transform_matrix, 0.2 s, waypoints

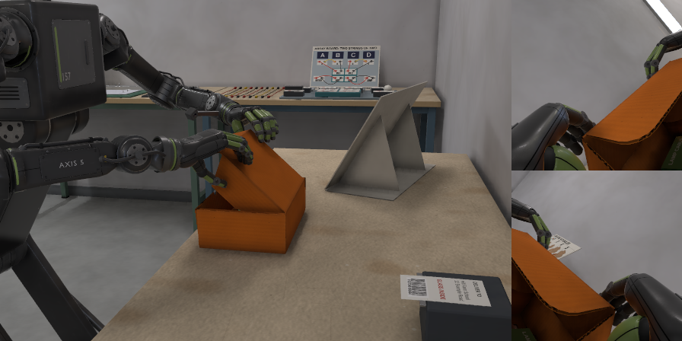R 477 -112 162, 49 50 -71, 52 49 70, 46, tips 16 16 124, 21 78 125, 4 78 125, -13 78 121, -27 80 109. L 483 119 164, 47 -52 -71, -50 51 -70, 46, tips 16 -16 124, 21 -78 126, 4 -77 125, -13 -78 121, -28 -80 109. Base. Camera 736 -1128 434, -20 95 -25, 98 20 -2
right matrix: -0.698 0.522 0.490 0.477 0.716 0.486 0.501 -0.112 0.023 0.701 -0.713 0.162; gripper: 0.046; thumb: 0.016 0.016 0.124; index: 0.021 0.078 0.125; middle: 0.004 0.078 0.125; ring: -0.013 0.078 0.121; little: -0.027 0.080 0.109
left matrix: -0.727 -0.501 0.469 0.483 -0.686 0.507 -0.522 0.119 0.024 -0.702 -0.712 0.164; gripper: 0.046; thumb: 0.016 -0.016 0.124; index: 0.021 -0.078 0.126; middle: 0.004 -0.077 0.125; ring: -0.013 -0.078 0.121; little: -0.028 -0.080 0.109
base: 0.000 0.000 0.000

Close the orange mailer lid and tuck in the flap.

right matrix: -0.697 0.525 0.489 0.478 0.717 0.487 0.499 -0.112 0.024 0.698 -0.716 0.160; gripper: 0.044; thumb: 0.015 0.018 0.124; index: 0.021 0.075 0.125
left matrix: -0.727 -0.503 0.467 0.484 -0.686 0.507 -0.521 0.119 0.026 -0.700 -0.714 0.163; gripper: 0.045; thumb: 0.016 -0.017 0.125; index: 0.022 -0.076 0.126; ring: -0.013 -0.077 0.121; little: -0.027 -0.080 0.109
